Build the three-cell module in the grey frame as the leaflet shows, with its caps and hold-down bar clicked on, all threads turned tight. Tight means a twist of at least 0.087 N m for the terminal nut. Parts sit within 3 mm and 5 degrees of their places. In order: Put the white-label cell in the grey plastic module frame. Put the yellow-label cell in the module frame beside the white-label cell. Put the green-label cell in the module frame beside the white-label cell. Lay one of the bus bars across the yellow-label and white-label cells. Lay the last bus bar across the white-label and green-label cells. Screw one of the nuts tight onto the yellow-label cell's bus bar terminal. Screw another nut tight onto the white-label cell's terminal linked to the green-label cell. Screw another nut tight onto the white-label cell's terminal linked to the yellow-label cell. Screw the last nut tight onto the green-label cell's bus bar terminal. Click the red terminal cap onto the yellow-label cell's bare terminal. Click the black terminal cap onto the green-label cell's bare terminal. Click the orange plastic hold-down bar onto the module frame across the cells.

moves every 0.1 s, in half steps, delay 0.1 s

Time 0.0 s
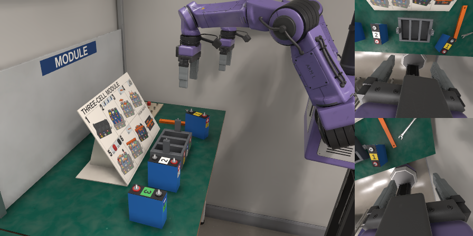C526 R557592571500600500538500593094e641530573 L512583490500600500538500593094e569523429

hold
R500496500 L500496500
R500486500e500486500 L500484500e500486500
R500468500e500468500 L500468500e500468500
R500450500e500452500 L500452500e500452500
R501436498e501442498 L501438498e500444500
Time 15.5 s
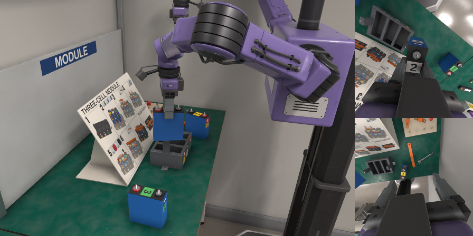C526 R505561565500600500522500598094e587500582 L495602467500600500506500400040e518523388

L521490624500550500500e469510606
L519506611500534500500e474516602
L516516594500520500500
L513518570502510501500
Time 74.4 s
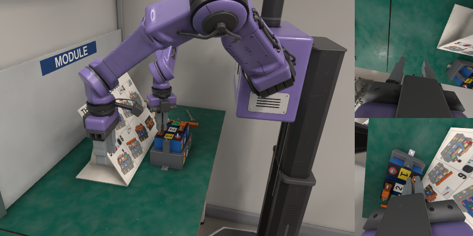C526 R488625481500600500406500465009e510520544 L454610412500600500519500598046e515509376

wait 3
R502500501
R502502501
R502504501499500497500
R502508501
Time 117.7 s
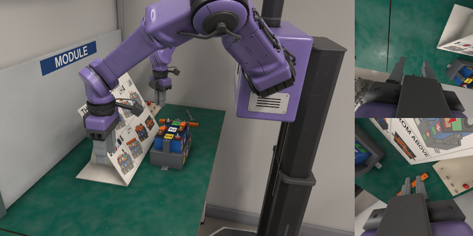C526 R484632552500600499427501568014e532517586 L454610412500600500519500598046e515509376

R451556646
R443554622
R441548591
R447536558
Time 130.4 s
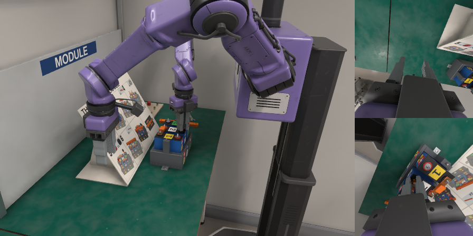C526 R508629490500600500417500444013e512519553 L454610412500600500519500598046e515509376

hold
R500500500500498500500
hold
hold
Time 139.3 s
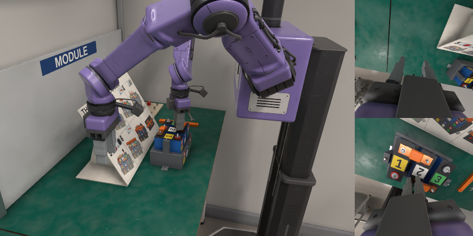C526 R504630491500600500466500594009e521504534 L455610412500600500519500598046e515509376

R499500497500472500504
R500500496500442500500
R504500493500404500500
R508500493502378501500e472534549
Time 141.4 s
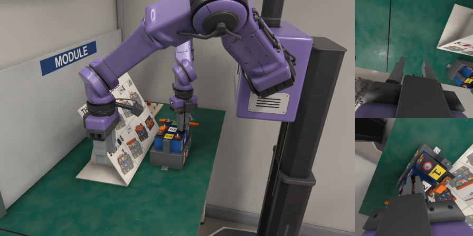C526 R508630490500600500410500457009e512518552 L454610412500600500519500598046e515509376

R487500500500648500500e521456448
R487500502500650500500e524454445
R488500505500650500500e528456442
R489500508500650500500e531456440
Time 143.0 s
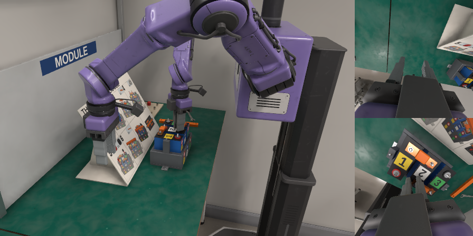C526 R505630490500600500444500583013e519506536 L454610412500600500519500598046e515509376

R512500495500354500500e471546559
R511500497500350500500e473546556
R512500499500350500500e477546553
R512500502499350502500e482546552
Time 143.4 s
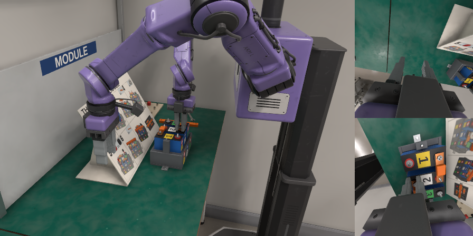C526 R506630490500600500402500518013e514513546 L454610412500600500519500598046e515509376

R512500504499358502500e487544547
R509500505500396500500e491532534
Re495518518
hold
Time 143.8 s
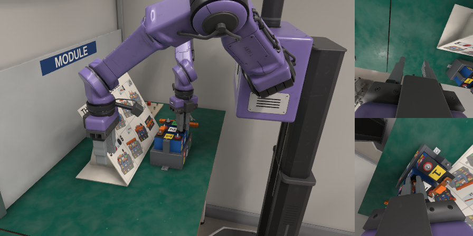C526 R508630490500600500417500444013e512520554 L454610412500600500519500598046e515510376

hold
hold
R500500500
R498500499500514500494
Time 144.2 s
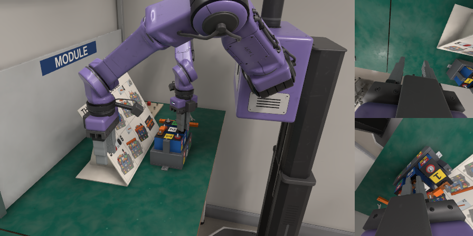C526 R508630490500600500423500436013e511521554 L454610412500600500519500598046e515509376

R496500498499540502500
R493500496499574502500e506478476
R491500495500608500500e510468467
R488500496500632500500e513462457
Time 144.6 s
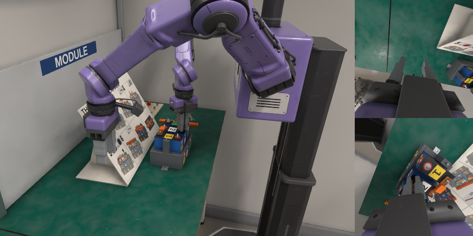C526 R508630490500600500410500457009e512519553 L455610412500600500519500598046e515509376

R487500500500644500500e519456451
R487500502500648500500e523454447
R488500505500650500500e527454444
R489500508500650500500e529454441
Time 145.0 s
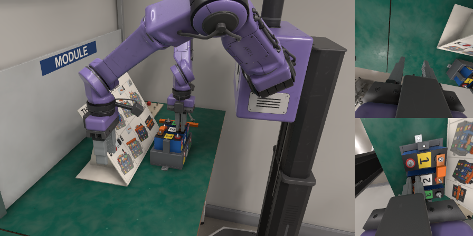C526 R506630490500600500406500534009e515513546 L454610412500600500519500598046e515509376

R491500509500650500500e531456440
R494500508502624501500e527466449
R495500506502580501500
hold
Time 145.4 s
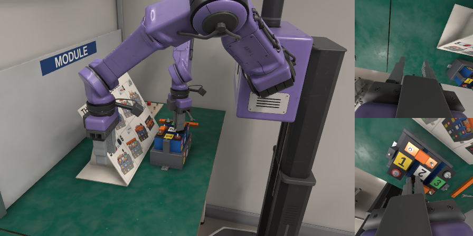C526 R504630491500600500457500590009e519506537 L454610412500600500519500598046e515509376

hold
R500500500499504502500
hold
hold
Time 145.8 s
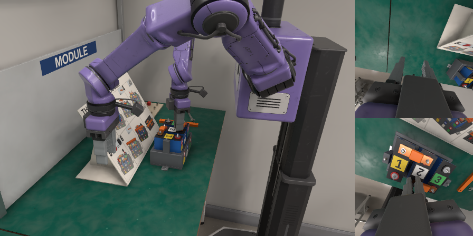C526 R504630491500600500466500594009e520505534 L455610412500600500519500598046e515509376

hold
R501500498500472500504
R502500496500442500500
R504500493500404500500
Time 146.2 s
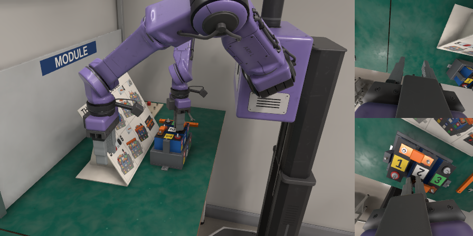C526 R504630491500600500460500592013e520505534 L454610412500600500519500598046e515509376

R506500492500378500500e470536552
R508500493500362500500e469544558
R512500495500354500500e470548561
R513500498500352500500e475548557
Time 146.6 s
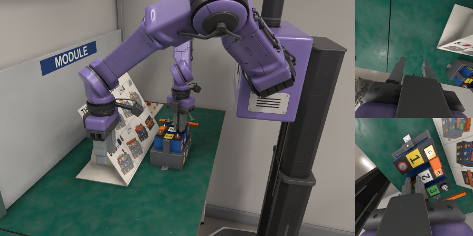C526 R505630490500600500412500548013e516509542 L454610412500600500519500598046e515509376

R513500498502350501500e477550553
R512500502502350501500
R512500504500358500500
R507500504500396500500
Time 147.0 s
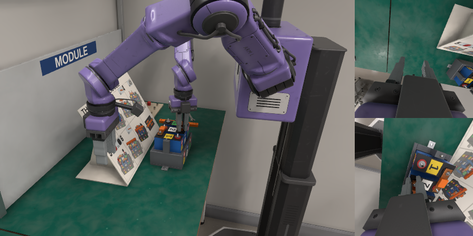C526 R507630490500600500406500466013e512517550 L454610412500600500519500598046e515509376

hold
R502500501
hold
hold
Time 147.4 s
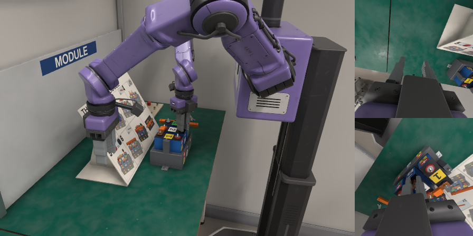C526 R508630490500600500423500436013e511521554 L454610412500600500519500598046e515509376

hold
R498500499500526500494e501494498
R496500498500556500500
R493500496500594500500
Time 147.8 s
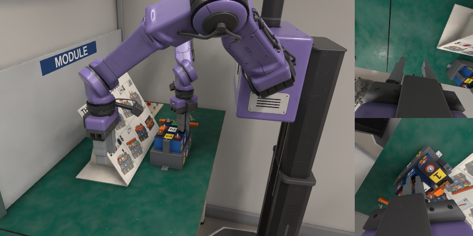C526 R508630490500600500419500441010e511521554 L454610412500600500519500598046e515509376

R490500497500622500500e513464462
R488500498500640500500e516458456
R487500500500648500500e520458454
R487500502499650502500e523454447
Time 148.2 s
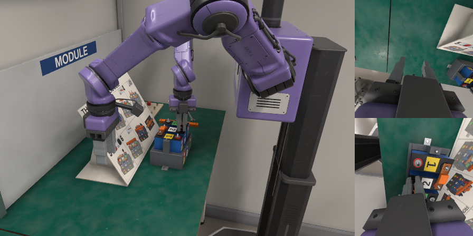C526 R507630490500600500400500503009e513516549 L454610412500600500519500598046e515510376

R488500505499650502500e527454444
R489500508500650500500e531454442
R491500509500642500500e531460442
R494500508500604500500e524472458
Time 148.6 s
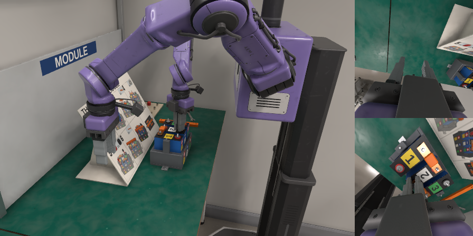C526 R505630490500600500436501577009e517508540 L454610412500600500519500598046e515509376

Re513484475
hold
hold
hold
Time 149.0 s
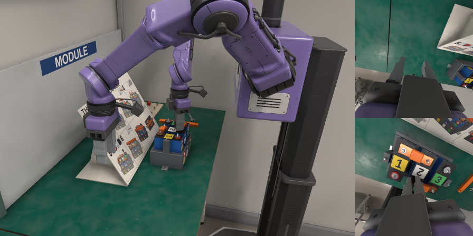C526 R504630491500600500466501594009e520505535 L455610412500600500519500598046e515509376

hold
R499498497502474501504
R500498496502444501500
R504500493500404500500e479526541
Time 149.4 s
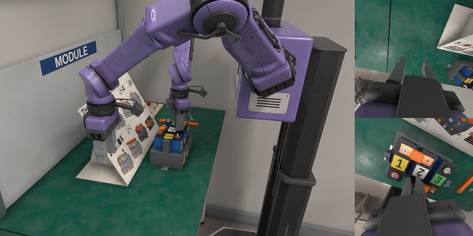C526 R504630491500600500460500592013e520505535 L455610412500600500519500598046e515509376

R508500493500378500500e472538553
R511500492500360500500e470546561
R512500495499354502500e474544559
R511500497500352500500e476548555
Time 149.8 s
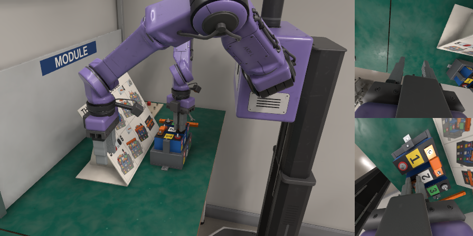C526 R506630490500600500412500548013e516510542 L454610412500600500519500598046e515509376

R512500499500350500500e479548552
R512500502500350500500e481548549
R512500504500358500500e486544544
R509500505500396500500e490532531
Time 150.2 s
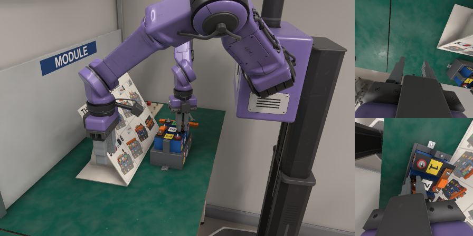C526 R507630490500600500406500467013e512518551 L454610412500600500519500598046e515510376

hold
R502500501
hold
R500500500500498500500
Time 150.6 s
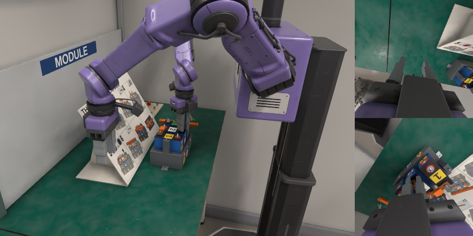C526 R508630490500600500423500436013e511522555 L454610412500600500519500598046e515509376

hold
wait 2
R498500499500528500494
R496500498500558500500
R493500496500596500500e509472471
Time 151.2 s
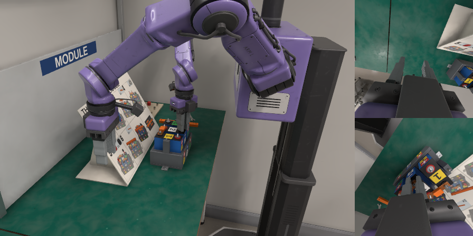C526 R508630490500600500422500438010e511521555 L454610412500600500519500598046e515509376

R490500497500622500500e511466461
R488500498500638500500e516460456
R487500502500646500500e519454451
R487500504500648500500e523454447
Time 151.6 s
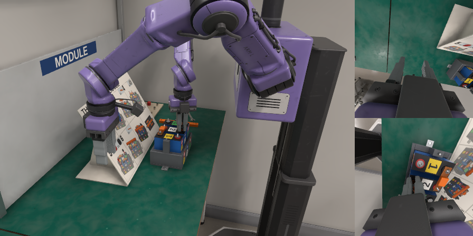C526 R507630489501600500400501493009e513516549 L454610412500600500519500598046e515509376

R487500507502650501500e527454444
R491500509502650501500e531456442
R493500510502642501500e531460442
R494500508499604502500e522470457
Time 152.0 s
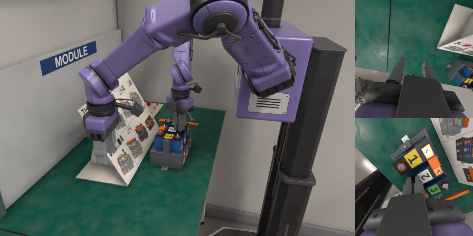C526 R505630490501600500428500569009e517509541 L454610412500600500519500598046e515510376

hold
hold
R500500500500506500500
hold
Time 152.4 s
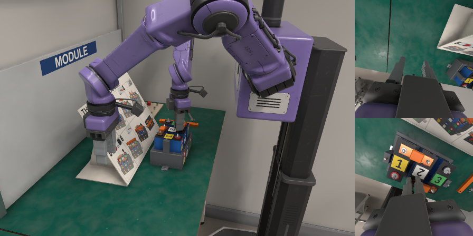C526 R504630491500600500465500594009e520505536 L455610412500600500519500598046e515509376

R500500500
R501500498500486500504
R502500496500460500500
R503500495500426500500
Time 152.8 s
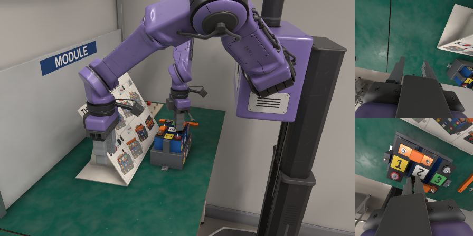C526 R504630491500600500465500594013e520505536 L454610412500600500519500598046e515509376

R505500494500392500500e477532544
R508500493500368500500e472540553
R510500494500356500500e472546558
R512500495499352502500e476548555
